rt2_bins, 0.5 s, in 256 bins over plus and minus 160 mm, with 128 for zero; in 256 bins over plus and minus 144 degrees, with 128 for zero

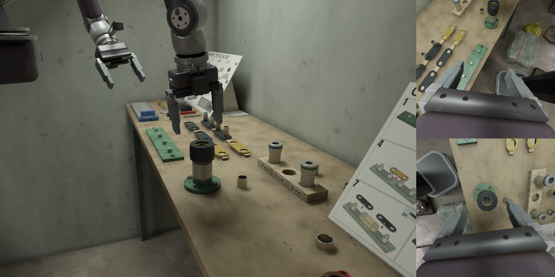R 395 -329 163, 16 8 -98, 94 -30 13, 90. L 403 32 219, 7 -68 -73, -99 1 -10, 94. Base. Camera -12 -846 347, 61 72 -32, 76 -65 0

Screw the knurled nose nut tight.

0 84 121 179 144 121 89 12 127 128 128 128 128 128 0 128 128 128
